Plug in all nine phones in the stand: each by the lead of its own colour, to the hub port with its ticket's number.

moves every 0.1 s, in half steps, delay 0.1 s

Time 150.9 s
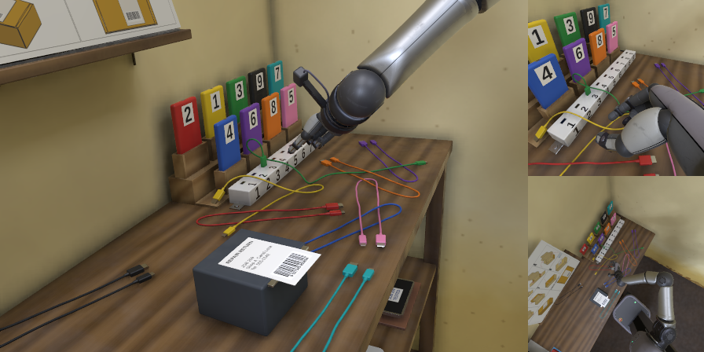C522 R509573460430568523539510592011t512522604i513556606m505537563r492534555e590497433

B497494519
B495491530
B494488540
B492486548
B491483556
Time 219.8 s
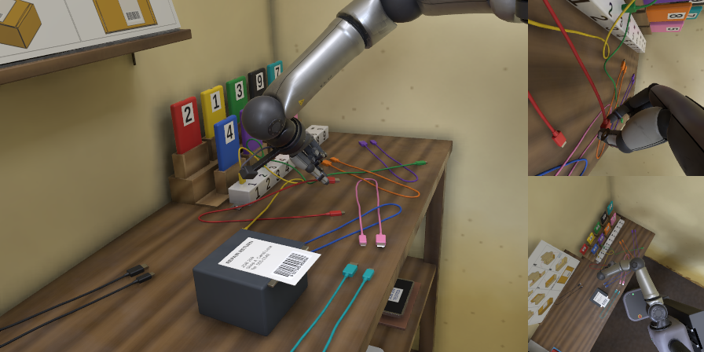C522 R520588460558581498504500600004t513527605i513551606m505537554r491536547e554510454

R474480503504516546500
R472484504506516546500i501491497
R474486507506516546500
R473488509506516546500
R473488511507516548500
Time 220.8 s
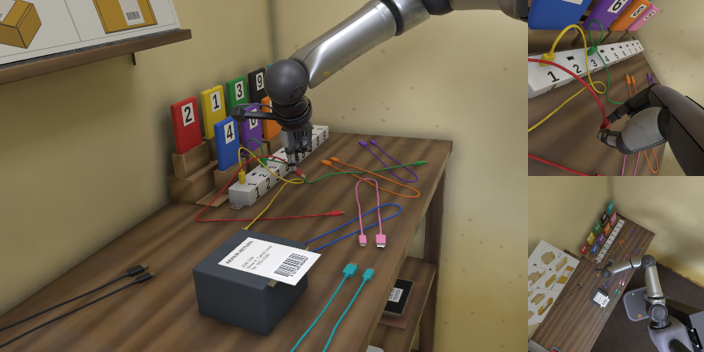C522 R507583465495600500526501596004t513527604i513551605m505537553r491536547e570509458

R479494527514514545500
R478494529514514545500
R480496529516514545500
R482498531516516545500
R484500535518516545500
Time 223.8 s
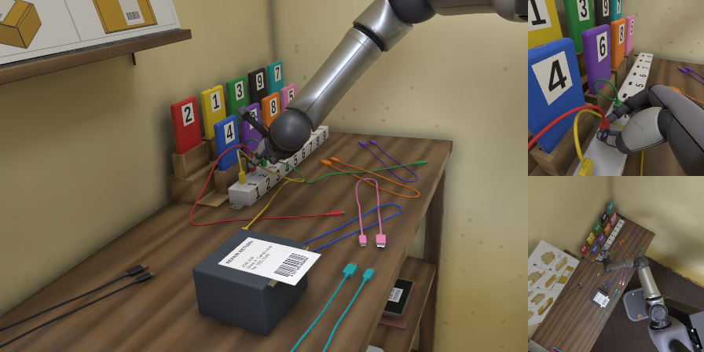C522 R488590489436568536549500587005t513527604i514550605m506538552r491536546e559511456

Rt501512496i501488496
Rt501514495i502486495
Rt501516495i502484494
Rt501517494i502482493
Rt502521492i503478491
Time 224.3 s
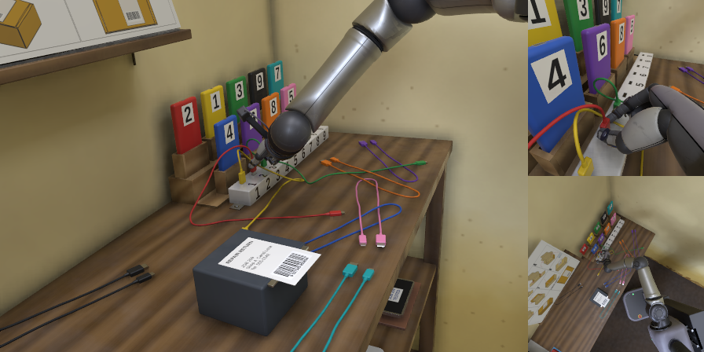C522 R488590489436568536549500587004t513527604i513550605m506538552r491536546e559511455

Rt503530485i506471484r500500501
R500504500t503531485i506470483
R500506498t503532484i506469482
R500510498500502500500
R500512498500502498500
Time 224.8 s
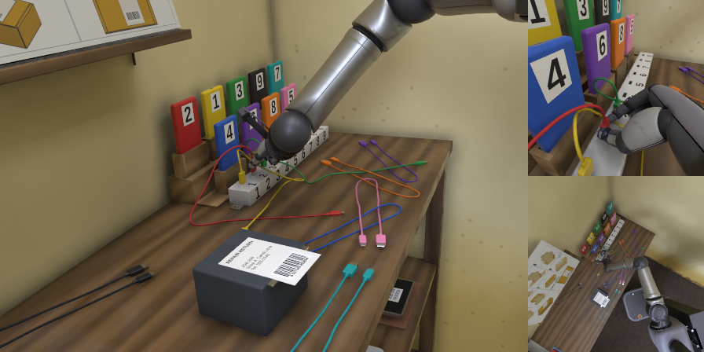C522 R488590489436568536549500587003t513528604i514550605m506538552r491536547e559511455

R498514500502502498500
hold
hold
hold
hold
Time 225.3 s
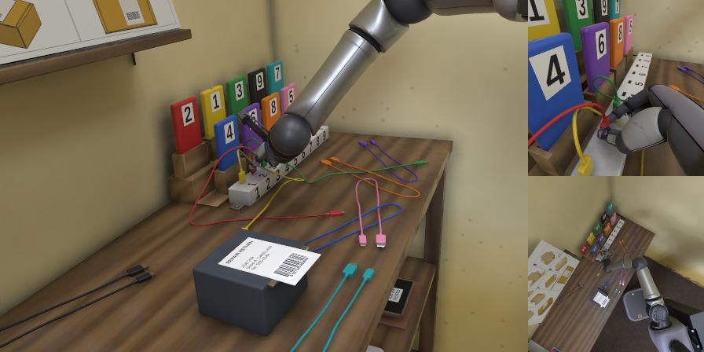C522 R488591489436567537550499587003t514528604i514550605m506538552r491536547e557511455

R498510500
R498512500
R498514500498500496500
R498516500
R496512502494500498500
R498506502490500497500
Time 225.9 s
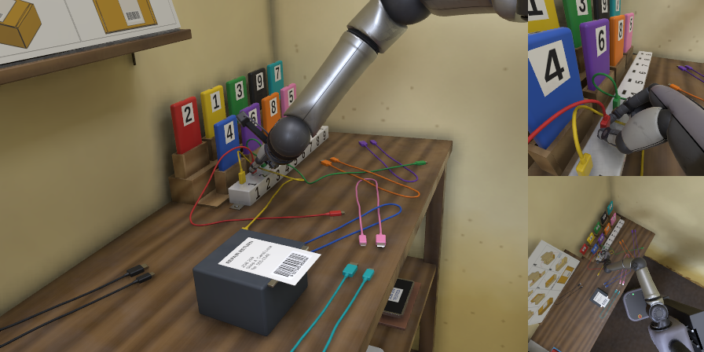C522 R488593489437568537550499587003t513528604i514550605m506538552r491536547e556511454

R498504500490500495500
R498506500496500492500
R496506496508500494500
R498508494520498497500
R500508492520498503500
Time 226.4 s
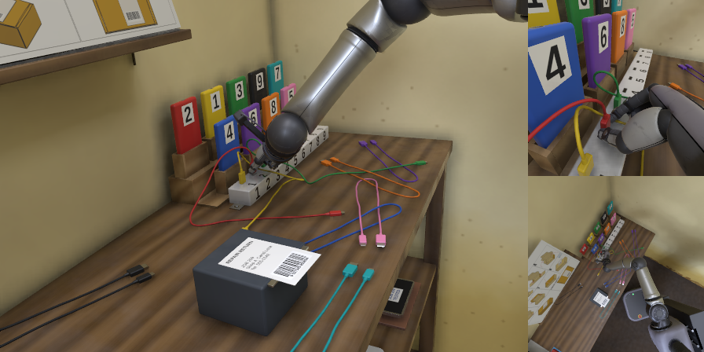C522 R488593489439571535550500587003t513528604i514549605m506538552r491536547e556511454

R502508496512500509500
R500506500498500506500
R500506502488500501500
hold
R498504500492500498500
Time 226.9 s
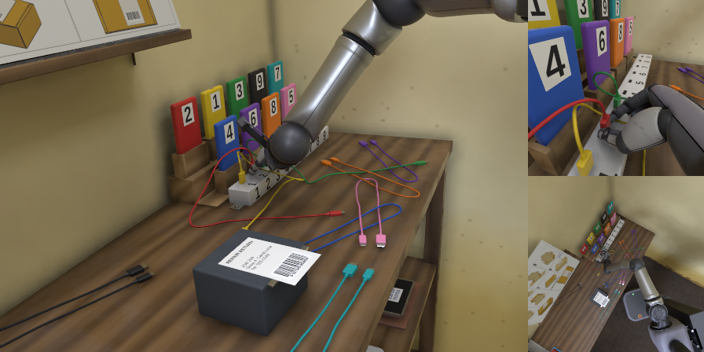C522 R488593489437566540550495587003t513528604i514549605m506538552r491536547e554512453

R498506500
hold
hold
R498508500498500500500
R498510500
R498512500
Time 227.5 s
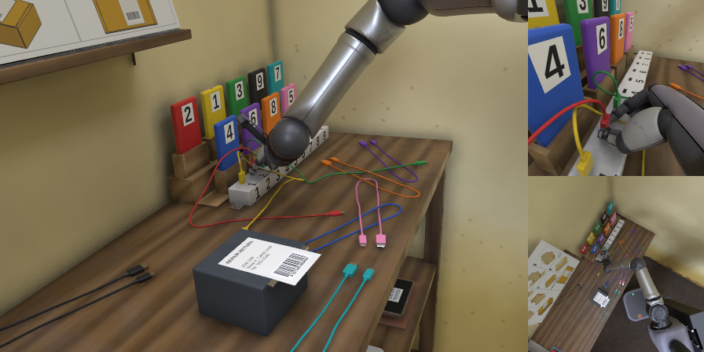C522 R488593489437568537550499587003t513528604i514549605m506538552r491536547e555512454

R498514500496502498500
R498514502492502498500
R496512502488502497500
R496508502490500495500
R496510500496500492500
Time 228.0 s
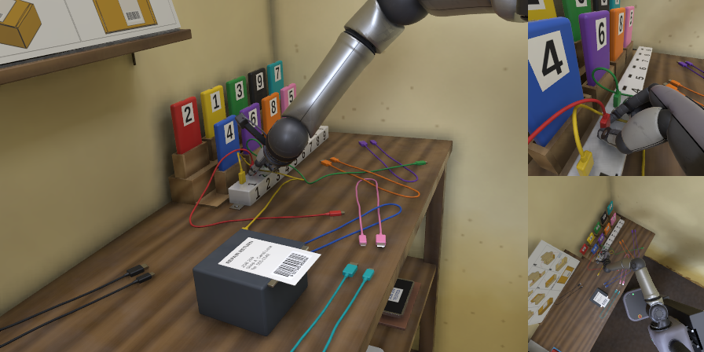C522 R488594489438570535551502586003t513528604i514549605m506538552r491536547e555512454

R496510498508500492500
R496512494520500497500
R498512494520498503500
R500512496512498509500
R498510500498500506500
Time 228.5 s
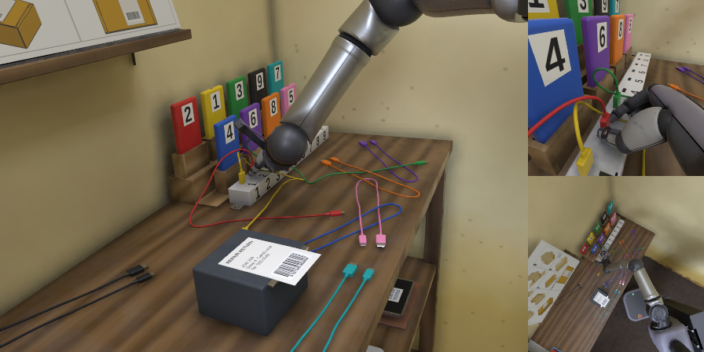C522 R488594489438568541551494586003t514528604i514550605m506538552r491536547e551512453

R498508502488500501500
R496508502486500497500
hold
hold
hold
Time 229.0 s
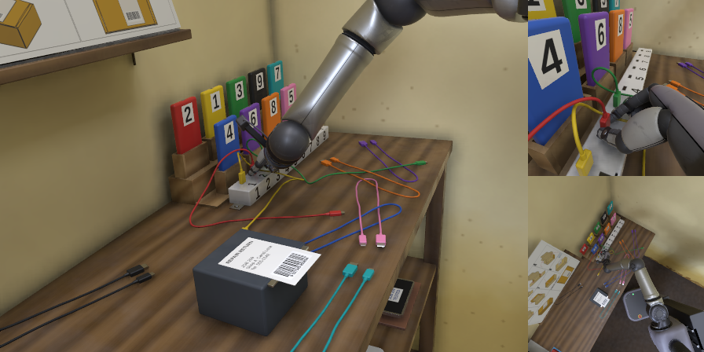C522 R488595489437568537551499586003t514528604i514549605m506538552r491536547e553512453

hold
R500502500t502529486i504472484m500499501
R500498500t500516494i502485493m500500502r501499503
R500498500t499500499i499501499m500500506r501499504
R502498500t498494500i498507500m500499508r501498506
R512496495t498494500i498508500r500499506
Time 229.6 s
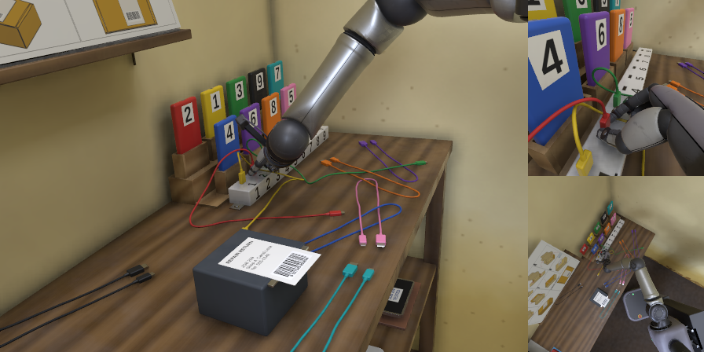C522 R488594489437569536550500586004t514527604i514551605m506538555r492535550e554512454

R523490487t498494501i498507501
R536478472i499503501m500500502
R544466460t500499500i500500501
R555448451t500501500i500499500
R561430445
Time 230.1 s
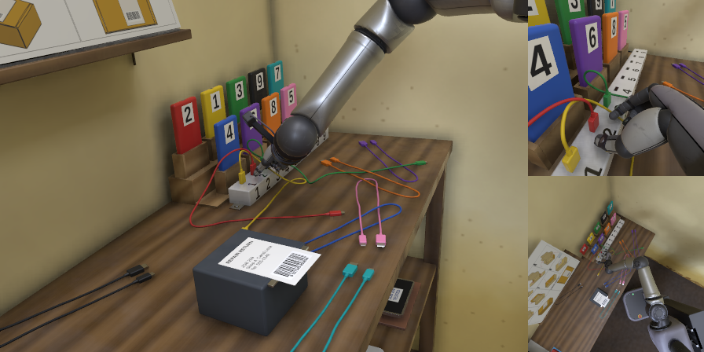C522 R493592486438569536550500586015t512520605i512558606m506537562r492534556e561511456

R561412449e603490516
R556400457
R548402469
R539414478
R525442485
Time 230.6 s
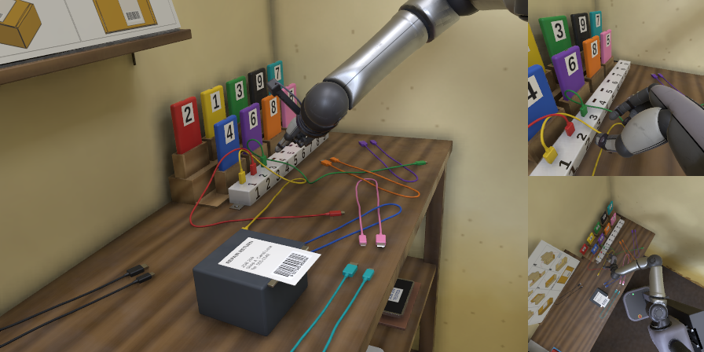C522 R505575477438569536550500586013t512521605i512558606m506537562r492534556e582510459

R512468493
hold
hold
hold
hold
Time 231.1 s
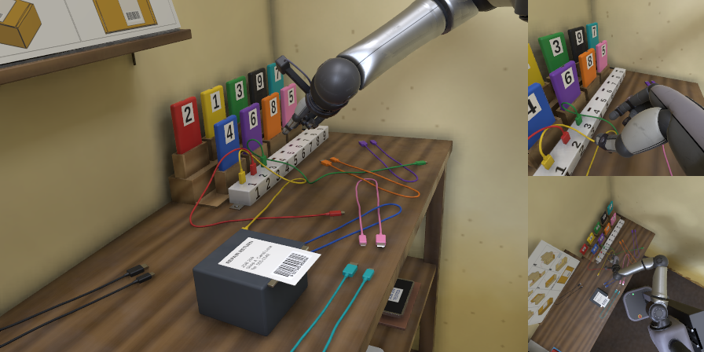C522 R508568475438569536550500586013t512521605i512558606m506537562r492534556e588509459

hold
hold
R498500496
hold
R498500496
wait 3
Rt500497501i500504501
Rt500488501i500515501
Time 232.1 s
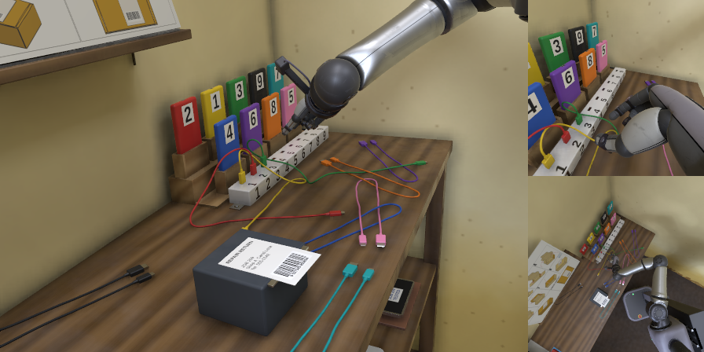C522 R508568475438569537550500586013t512521605i512558606m506537562r492534556e587509459

Rt500477500i500525499
Rt501473498i501526497
Rt501479497
hold
hold
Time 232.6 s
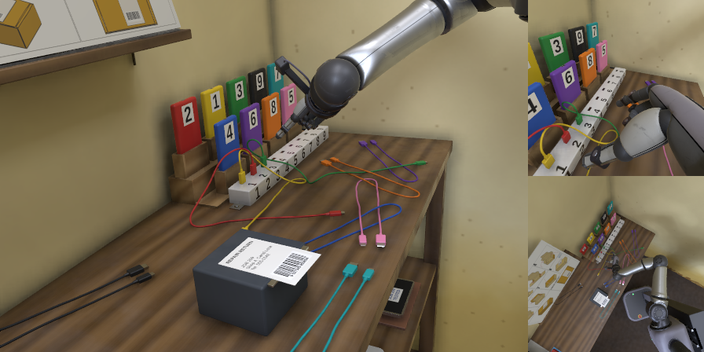C522 R508568475438569537550500586055t513494604i513587604m506537562r492534556e587509459

hold
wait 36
B500500502
B501498511
B503496527
B505493544
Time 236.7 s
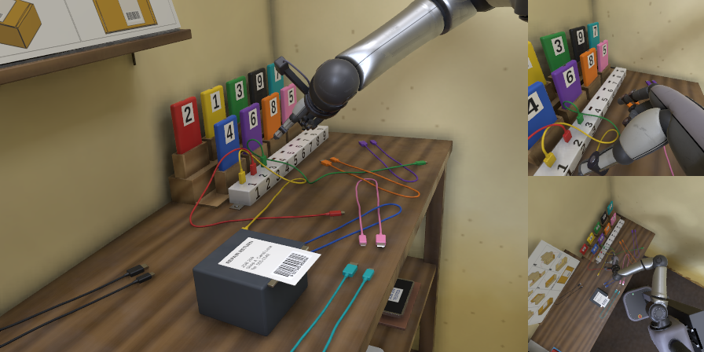C522 R507568474437569536549500587061t513489603i513589604m506537562r492534556e586509459

B507492558
B508490567
B509490572
B508490570
B508491564
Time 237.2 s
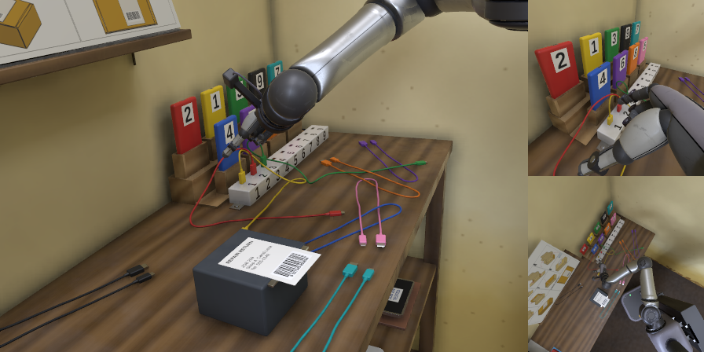C522 R480568453431569522531500595061t513489603i513589604m506537562r492534556e561509454

B506492553
B504494539
B502497521
hold
hold
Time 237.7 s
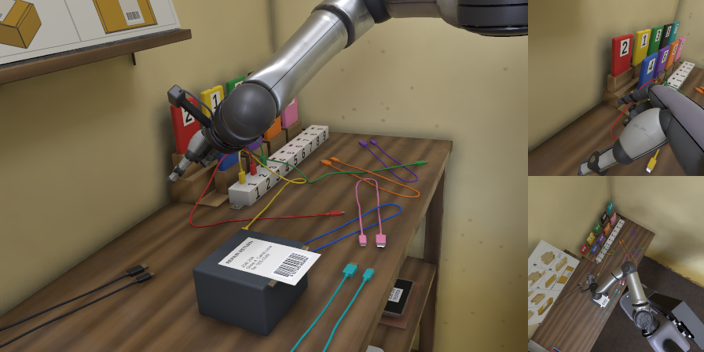C522 R462568432429569511515500599061t513489603i513589604m506537562r492534556e542509447

hold
hold
hold
hold
hold
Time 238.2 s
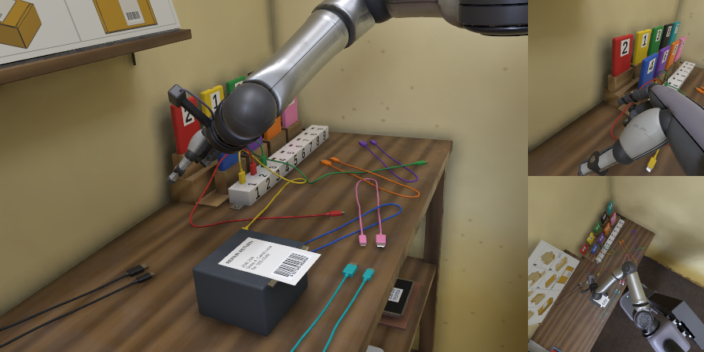C522 R462568432429569511514500599061t513489603i513589604m506537562r492534556e542509447

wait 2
R502502500500502500500
R503510510496510496500
R509522525492520492500
R516536541485534487500
R527548556481550483500e486508495
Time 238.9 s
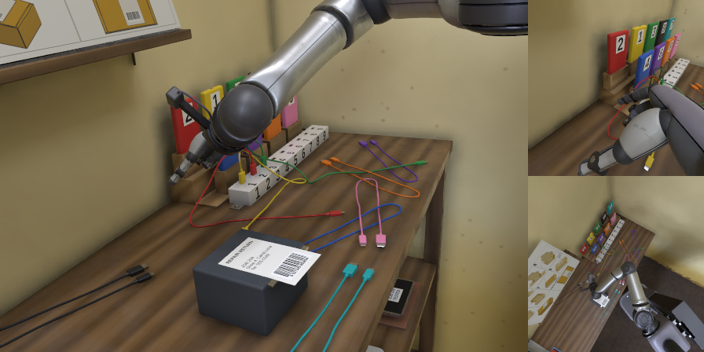C522 R463570434431571513521502598061t513489603i513589604m506537562r492534556e541509447

R539558564475564479500e480508493
R549562565469578474500e474508491
R557562559465588474500e471510488
R564556546463596474500e471510488
R565548530461602474500e469510486
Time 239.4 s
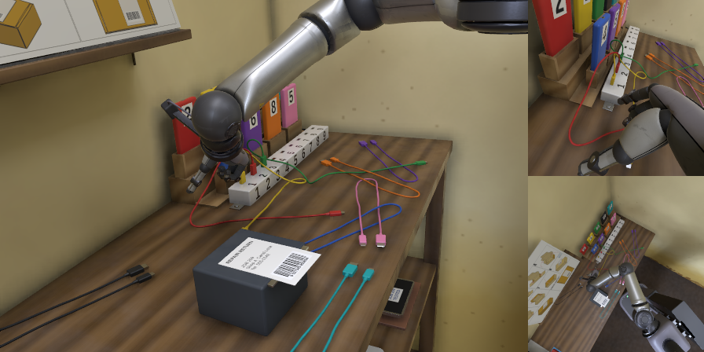C522 R472583448454585527566513574061t513489603i513589604m506537562r492534556e538511446

R559536511459604476500e469510486
R548524495457604478500e467506484
R535510480459600480500e471506484
R522498469459594484500e469504484
R508490462463584488500
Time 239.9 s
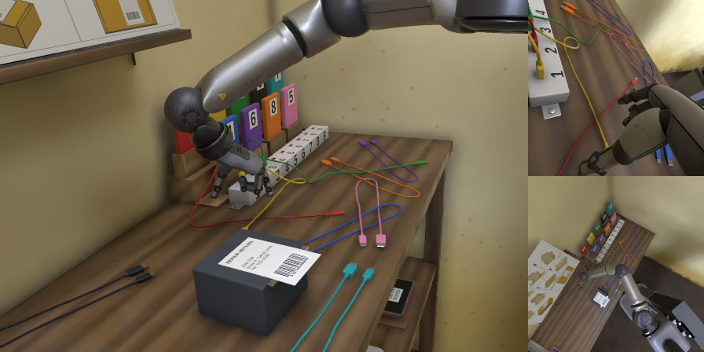C522 R483590450485596523598512515061t513489603i513589604m506537562r492534556e532513443

R498484464466572490500
R492482468470560492500
R489482473476546495500
R489486481484530497500
R495490488492516500500
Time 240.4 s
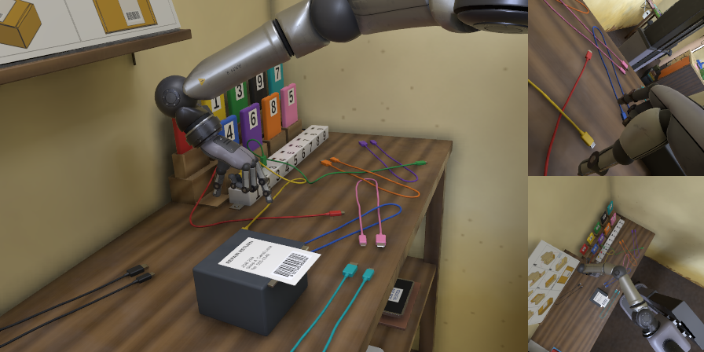C522 R483587442500600503592501461061t513489603i513589604m506537562r492534556e528514440

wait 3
R500498498
hold
hold
R500520498t500504501i500497501e480492491
R502542498498500500500t500510500i499489498e469494484
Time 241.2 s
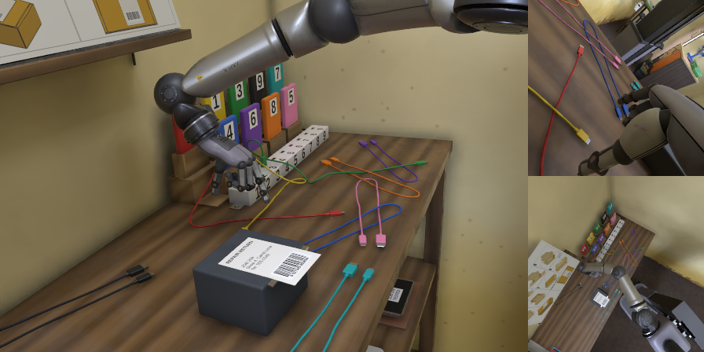C522 R483587441500600500590500457061t513489603i513589604m506537562r492534556e528515440

R502560498t500515495i500483490e459496476
R500564498t500515488i500485487e459504472
R500558498t500511488i501490490e456500468
R500546498t500510492i501491496
R500528500t501510497i501490499
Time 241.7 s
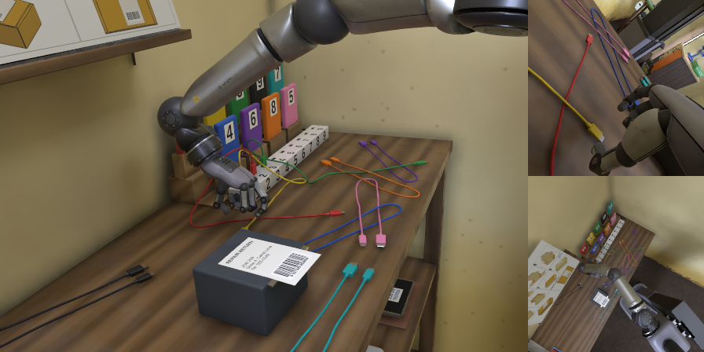C522 R483598441500600499590499457032t513508594i513568593m506537562r492534556e521514436

Rt501510499i501488500
Rt501511499i500495499
Ri500495500
hold
Rt499496499i501494498r500500499
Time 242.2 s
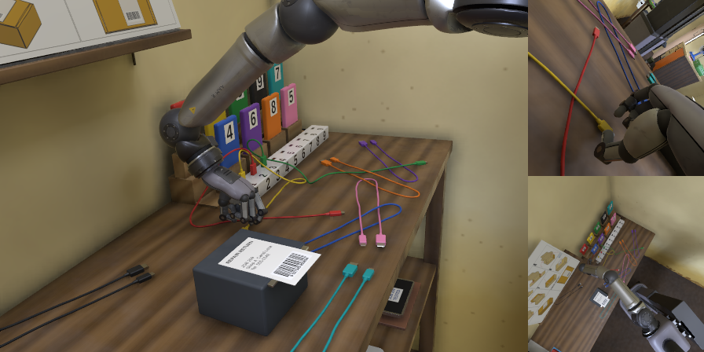C522 R483601441500600499590500457011t514523591i514556591m506537562r492534556e516513432

Rt500496500i500499500r500499500
Rt500499499i500498499
R504496498t501508498i501493497m500500498r500500498
Rt500503500i500501500m499500500r500501500
Rt500505499i500497499m500500499r500501499
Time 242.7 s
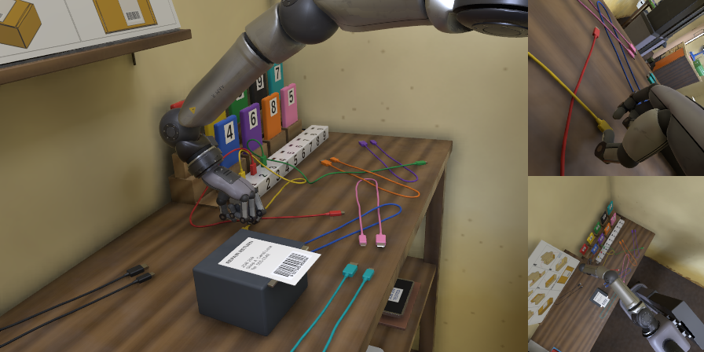C522 R483601441500600499590500457008t514523589i515551590m506537562r492533555e516513432

R504496498t500499501i499505502m500500501r500500501
Rt500499501m500500501
hold
hold
R504510496
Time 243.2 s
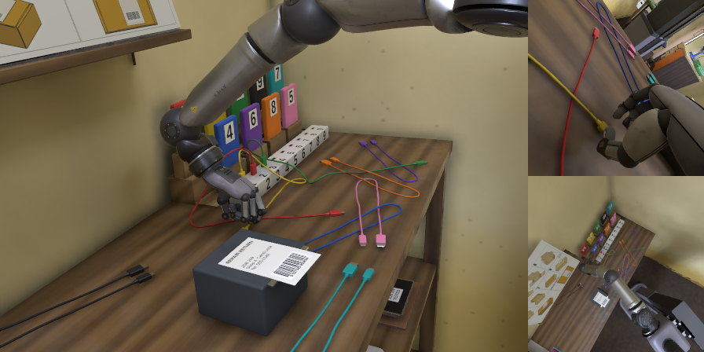C522 R483601441500600499590500457007t514525590i515554591m505537562r492534555e517513433

R504522496502500498500
R502526496
R500522498504500500500
R500516498
R502512498e493510490
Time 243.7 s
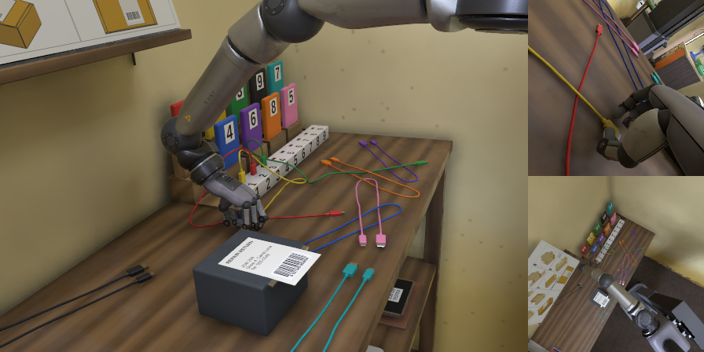C522 R483605441501600500590499457008t514525590i515554591m505537562r492534555e509511426

hold
hold
hold
Ri500501501
hold
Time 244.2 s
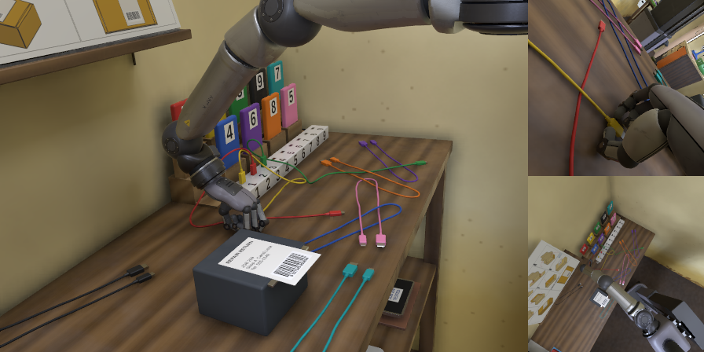C522 R483606441500600501590500456008t514525590i515554591m505537562r492534555e508513424

Rt500505500i500496501
hold
hold
Ri500496501
Rt500498500i500499500
Rt500500499i500497499m500500497r500500498
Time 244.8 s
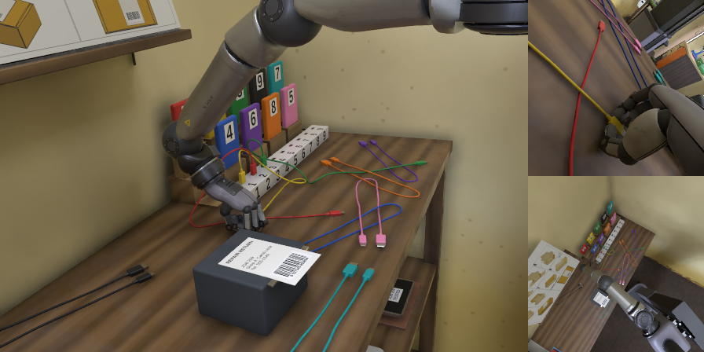C522 R483606441500600501590500456002t514529590i515551591m505537562r492534555e508513424

R502498500
R502492500t501503499i501497499r500500497
R502482498m500500497
R502474496r500500498
R502466496t500503499i500497499m500500497r500500498e547504549
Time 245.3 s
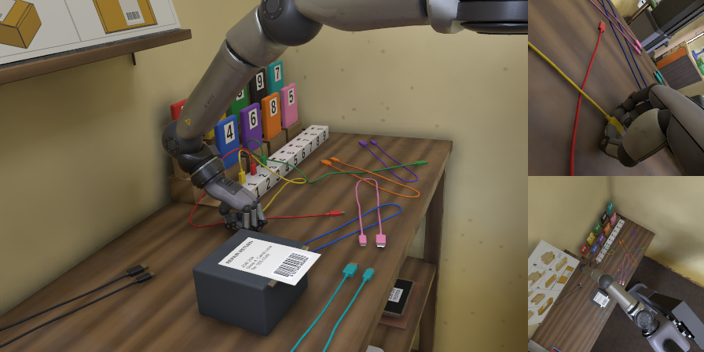C522 R483606441500600501590500457002t515528590i516549591m505537559r492534552e510512426

R504462496m500500497r500500498
R502466498r500500498
R502476500m500501498r500501498
hold
R502494498
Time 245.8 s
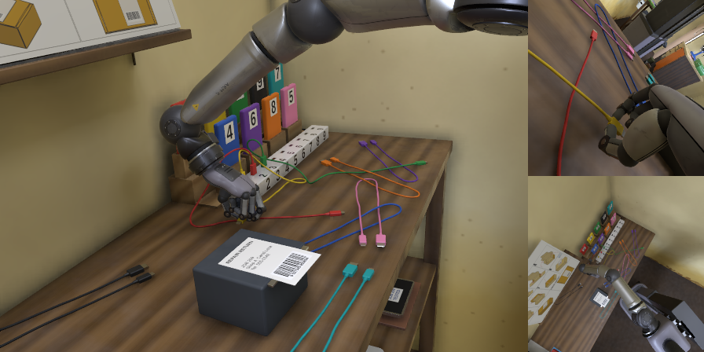C522 R483600441500600501590500456002t515528590i515549591m505537555r492534549e519514435

hold
hold
hold
R512470505502498498500t501505498i501495498r500501500
R521442517506492496500t501509496i501491496
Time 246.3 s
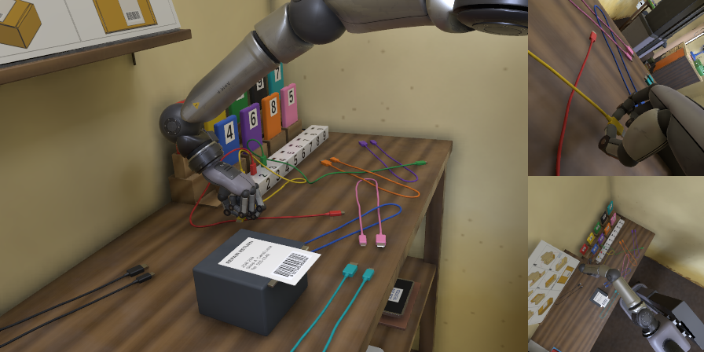C522 R483599441500600501590500457002t515528590i515549591m505538554r492535549e519514435

R542424544514484493500t502513494i503488494r500501499
R556422567525476491500
R566428584531470490500i503487492m500500499
R565434588535466490500r500500499
R561440589537466490500e553452525
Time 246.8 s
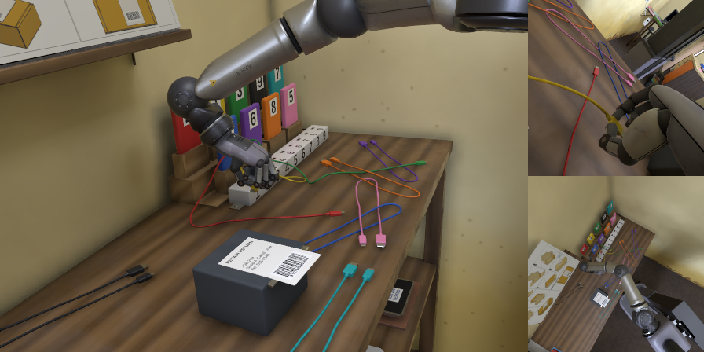C522 R491587451504599511594500467001t515530589i515549592m505538554r492536548e532513443

R555444587536466492500
R547446585536466494500
R542450582536466496500
R536452580536466496500
R530454578536466498500
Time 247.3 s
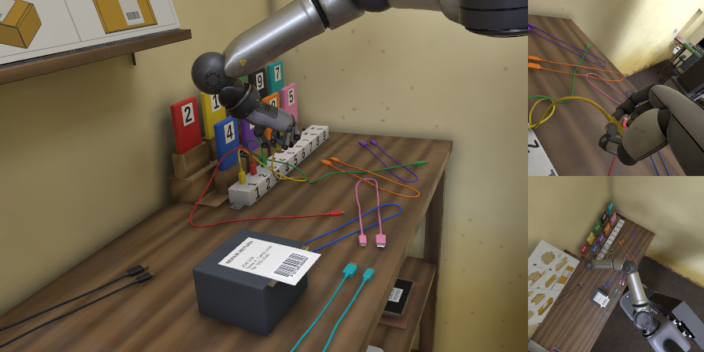C522 R502575470503593536600501491001t515530589i515549592m505538553r492536547e543504447

R522454573536466500500
R518456569536466502500
R513456565536466506500
R509458563536466506500
R505458558536466508500
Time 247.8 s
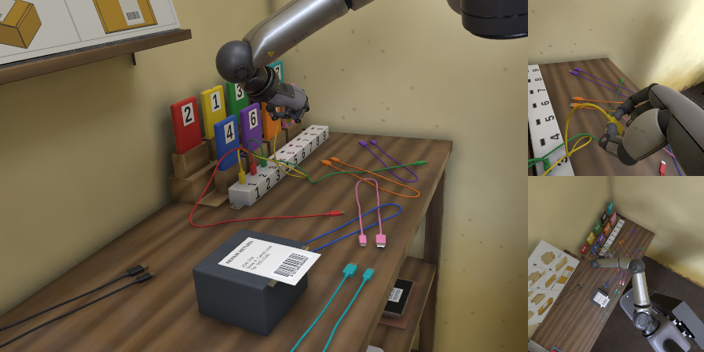C522 R506566486491581558599501515001t515530589i515549592m505538553r492536547e551497449

R499460554534466510500
R495460550533466512500
R492460546533466514500
R486460539533466516500
R482460535531464516500
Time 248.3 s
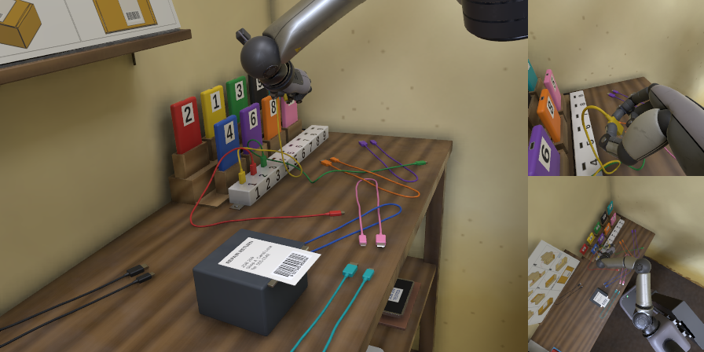C522 R506558499470564571592501538001t515530589i515549592m505538553r492536547e558491448

R478460531531466518500e518478495
R474462529529466520500
R471462524529466522500
R465464520527464521500
R459468516527464523500
